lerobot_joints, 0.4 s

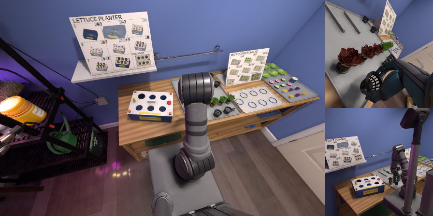R joints -7 26 -27 132 -76 22 135, 371 -197 844, 1 0 -100, 20 -98 0, 52, tips 13 7 105, 20 71 106, 5 71 105. Torso joints 555. Base. Head -13 55. Camera 10 142 1516, 56 -13 -82, -23 -97 0
{"j1.pos": -6.8, "j2.pos": 26.2, "j3.pos": -26.7, "j4.pos": 132.5, "j5.pos": -75.9, "j6.pos": 21.5, "j7.pos": 134.5, "grip.pos": 64, "thumb_x.pos": 12.6, "thumb_y.pos": 6.8, "thumb_z.pos": 104.9, "index_x.pos": 20.1, "index_y.pos": 71.1, "index_z.pos": 105.7, "middle_x.pos": 5.4, "middle_y.pos": 71.1, "middle_z.pos": 105.2, "t1.pos": 554.8, "forward.pos": 0.0, "left.pos": 0.0, "turn_left.pos": 0.0, "pan.pos": -13.2, "tilt.pos": 54.8}

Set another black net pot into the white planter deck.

{"j1.pos": -8.3, "j2.pos": 9.6, "j3.pos": -18.0, "j4.pos": 131.1, "j5.pos": -58.4, "j6.pos": 33.4, "j7.pos": 107.4, "grip.pos": 45, "thumb_x.pos": 13.6, "thumb_y.pos": 18.0, "thumb_z.pos": 103.9, "index_x.pos": 19.8, "index_y.pos": 68.1, "index_z.pos": 105.7, "middle_x.pos": 5.4, "middle_y.pos": 64.9, "middle_z.pos": 104.4, "t1.pos": 554.7, "forward.pos": 0.0, "left.pos": 0.0, "turn_left.pos": 0.0, "pan.pos": -13.2, "tilt.pos": 54.8}
